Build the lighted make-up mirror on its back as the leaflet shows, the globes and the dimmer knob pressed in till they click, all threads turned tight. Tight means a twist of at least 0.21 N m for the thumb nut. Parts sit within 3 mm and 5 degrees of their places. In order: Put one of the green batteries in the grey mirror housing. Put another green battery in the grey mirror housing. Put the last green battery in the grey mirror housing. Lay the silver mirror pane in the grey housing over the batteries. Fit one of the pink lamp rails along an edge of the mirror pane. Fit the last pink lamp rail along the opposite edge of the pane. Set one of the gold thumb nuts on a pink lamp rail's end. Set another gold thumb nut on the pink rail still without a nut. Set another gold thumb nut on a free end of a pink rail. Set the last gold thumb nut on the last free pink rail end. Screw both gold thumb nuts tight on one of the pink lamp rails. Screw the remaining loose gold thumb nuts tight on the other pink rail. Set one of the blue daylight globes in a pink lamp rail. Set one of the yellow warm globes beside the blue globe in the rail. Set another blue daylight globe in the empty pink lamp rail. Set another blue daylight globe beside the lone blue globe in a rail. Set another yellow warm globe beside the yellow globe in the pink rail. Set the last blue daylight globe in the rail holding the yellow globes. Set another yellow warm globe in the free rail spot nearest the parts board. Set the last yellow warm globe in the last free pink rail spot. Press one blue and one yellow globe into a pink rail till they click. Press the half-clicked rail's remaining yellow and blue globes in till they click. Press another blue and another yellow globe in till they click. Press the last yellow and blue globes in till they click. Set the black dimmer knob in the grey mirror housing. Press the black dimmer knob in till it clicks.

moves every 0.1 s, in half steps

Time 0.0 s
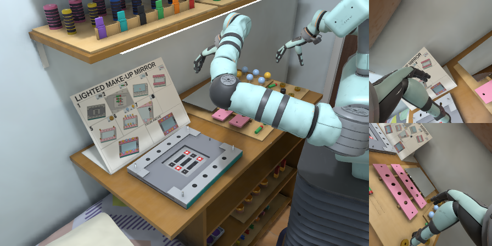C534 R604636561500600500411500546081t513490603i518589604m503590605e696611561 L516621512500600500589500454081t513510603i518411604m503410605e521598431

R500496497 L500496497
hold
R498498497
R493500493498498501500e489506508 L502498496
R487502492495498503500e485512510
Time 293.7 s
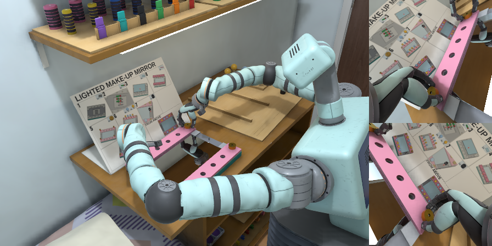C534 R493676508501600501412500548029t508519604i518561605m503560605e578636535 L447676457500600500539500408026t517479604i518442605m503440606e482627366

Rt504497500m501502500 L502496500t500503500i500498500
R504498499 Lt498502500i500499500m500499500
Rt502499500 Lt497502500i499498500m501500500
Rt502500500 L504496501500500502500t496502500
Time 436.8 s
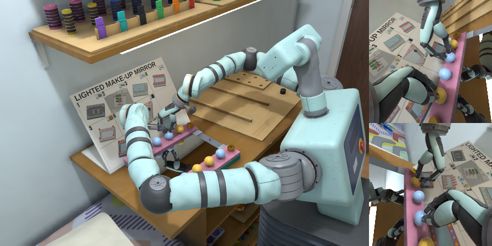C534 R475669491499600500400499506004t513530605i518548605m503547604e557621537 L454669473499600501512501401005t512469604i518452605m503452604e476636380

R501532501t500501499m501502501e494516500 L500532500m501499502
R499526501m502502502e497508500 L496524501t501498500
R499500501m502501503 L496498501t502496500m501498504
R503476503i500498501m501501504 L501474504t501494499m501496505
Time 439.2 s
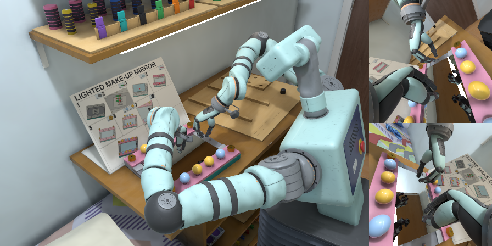C534 R508664475499600500400499506005t513530604i518548605m504548605e566607540 L487664456499600501468501405004t513469604i518452605m503453606e482632363

hold
R500500503 L500500503
L501498499
hold
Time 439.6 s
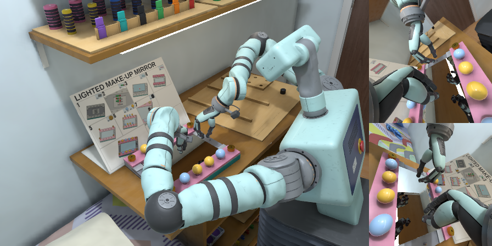C534 R508664475500600499400500506005t513530604i518548605m504548605e565607540 L487664456499600500467500406004t513469604i518452605m503453606e482632363

R504496496
R503498497 L504498499
R501498499
hold
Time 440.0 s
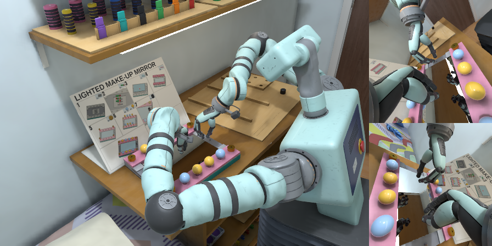C534 R508664474500600500400500506005t513530604i518548605m504548605e565607539 L488664456499600500467500406004t513469604i518452605m503453606e482632363

R503498500
hold
R521498479 L521498479500512500500
R555498439 L555498439500530500500
R566500428 L566502425500536500500
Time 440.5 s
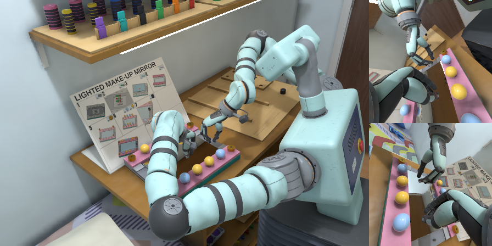C534 R516664466500600500400500505005t513530604i518548605m504548605e563603535 L495664448499600501454500411004t513469604i518452605m503453606e485630357

R551508446 L551508443500528500500
R528518472 L528516472499516499500
R510524493 L510524493
R501526501 L503526500
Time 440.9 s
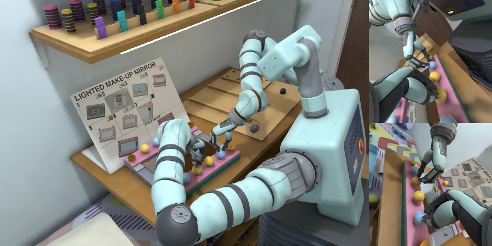C534 R520669461499600500400499506005t513530604i518547605m504548604e560601529 L500668442500600501445500416004t513469605i518452605m503453605e488630352

R503524500 L503524500
R504528499t500501500m500501502 L503528497t499499500m500498500
Rt500502501m500500504 L501526499
R503512500 L500510500t500498500m501497501
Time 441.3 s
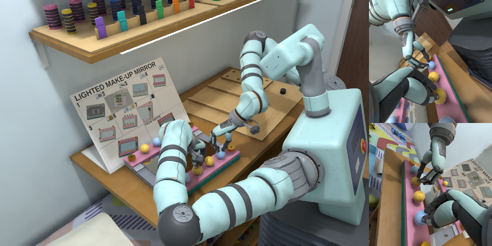C534 R521669460498600500400498506005t512531605i518548605m503548604e559603529 L501669442499600500445500416006t511470604i518452605m503451605e488630352

R503484500t501503501m500499504 L497484500t502497500m502498502
R491474489m500499504 L487472490t504497500m502500502
R473478470t501501499m500500501 L472476472t503499500m500502501
R462490459t500499499m500500498 L463488458t501501500m499502499
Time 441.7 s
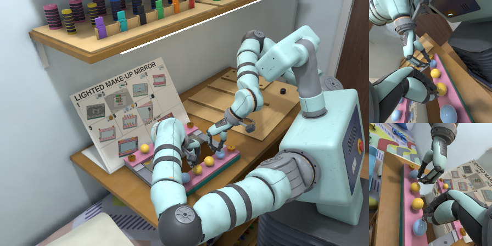C534 R516666456500600500400500505002t513533605i518548605m503547608e558600526 L495666438500600500445500416003t514467604i518452605m505451607e490628349

R459498459 L459498456t499502500
R467508470m500501498 L467508470
R486518489 L486518489
R499524501 L500524500
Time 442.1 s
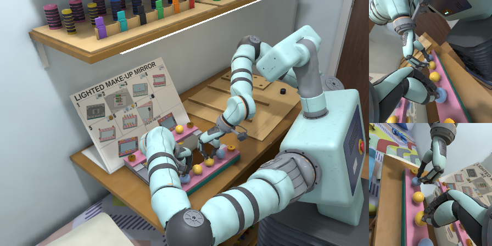C534 R510668451500600500400500506003t513531604i518548605m504546604e553603519 L490668433500600501445501416004t513469604i518452605m504452605e494625344

R504528501 L504524501t499500500
R506530500t499500500m500504503 L503528500
Rm500506505 Lt499499500m500499502
R501512501t499499500m500507506 L499510499t499498500m500498503
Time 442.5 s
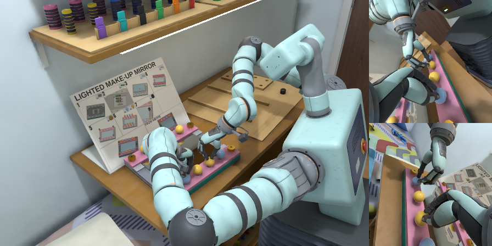C534 R510669451499600500400499506003t513531604i518548605m504547603e552604519 L490669433499600501445500416005t513470604i518452605m503453604e494626345

R501486501t499498501m500505506 L499484499t499497500m500498504
R501466501 L500464500m500497505
R506456500 L506456500m500499502
R510466499t500501500m500497498 L510466499t500501500m500501498
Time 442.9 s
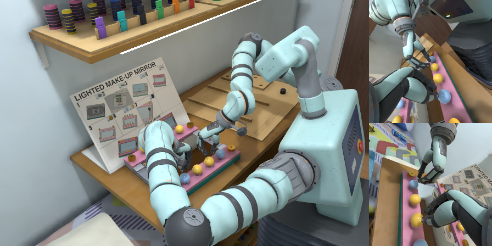C534 R510663451500600500400500505008t512529605i518548605m504552609e554600520 L490663433500600500445500416004t512467604i518452605m503450609e494624345

R507482499t501501499m500496497 L507482499t501502500m500502497
R501494501 L501494501
hold
Lm500500499
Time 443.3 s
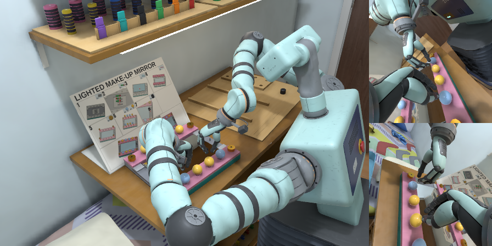C534 R510662451500600499400500506005t513530604i518548605m504548606e555599520 L490662433500600500445500416005t513469604i518452605m503452606e494624345

hold
hold
hold
hold
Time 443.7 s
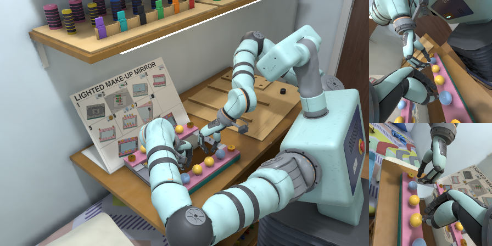C534 R510662451500600500400500505005t513530604i518548605m504548606e555599520 L490662433500600500445500416005t513469604i518452605m503452605e494624345

R501500504 L501500504
hold
hold
hold
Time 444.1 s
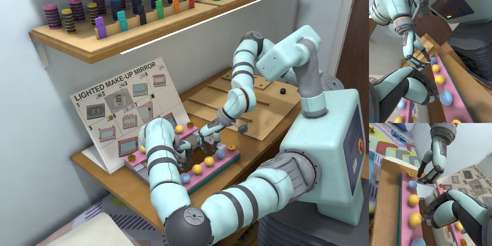C534 R510662452500600499400500506005t513530604i518548605m504548606e555599520 L490662433500600500445500416005t513469604i518452605m503452605e494624345

R510494521500492500500t500497500i500503500m500503499 L484494482500476500500
R519492547500482500500t500491500i500509500m500509499 L467488462500450500500
R533496578500472500500t500486500i500514500m500514500 L456484451500434500500
R543500605500462500500t500487500i500513500m500513500 L450484445500424500500e582430463
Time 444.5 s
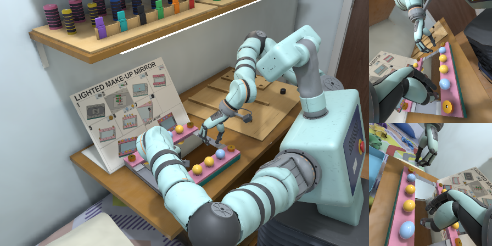C534 R515661464500600499401500489024t513521604i518557605m504558605e562603533 L481660424500600500483501402005t513469604i518452605m503452605e505614338

R550504617501458499500 L448484442499420501500
R555506617501460499500i500504500 L446482441499420501500
R563506613500464500500 L445484439499420501500
R570504609500468500500 L445484439499420501500e548456506
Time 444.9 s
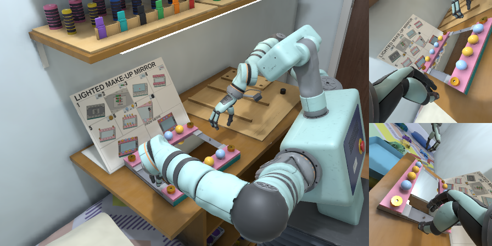C534 R527663490499600499408499460036t513515604i518563605m504564605e588616558 L469657411500600500543500410005t513469604i518452605m503452605e523600334

R575504606501472499500 L448484439500420500500e535464510
R579504604501476499500 L449484441500424500500e521476510
R582504602500480497500 L455486449499434501500e507490507
R584504597500484497500 L465488462499448501500e496498504
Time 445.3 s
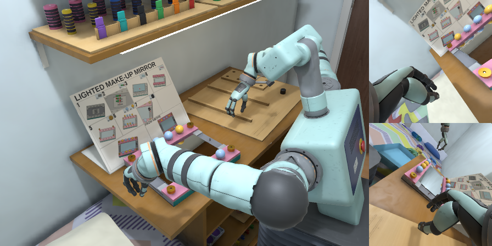C534 R544664513499600500417499445036t513515604i518563605m504564605e623619563 L458654399500600501583500445005t513469604i518452605m503452605e530594335

R587504595501488499500 L479492479499470501500e493500504
R589502595501492499500 L493496490499488501500
R591502593
R592504592
